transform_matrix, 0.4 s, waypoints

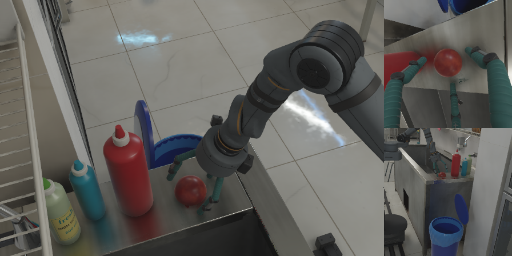R 506 -278 928, 35 -22 -91, -84 -50 -20, 109. Base. Camera 679 365 1845, -18 -66 -73, -95 32 -5
matrix: 0.408 -0.845 0.347 0.506 -0.840 -0.496 -0.220 -0.278 0.358 -0.202 -0.912 0.928; gripper: 0.109
base: 0.000 0.000 0.000

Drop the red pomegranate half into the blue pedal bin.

matrix: 0.407 -0.845 0.347 0.506 -0.840 -0.496 -0.221 -0.278 0.359 -0.201 -0.911 0.928; gripper: 0.069
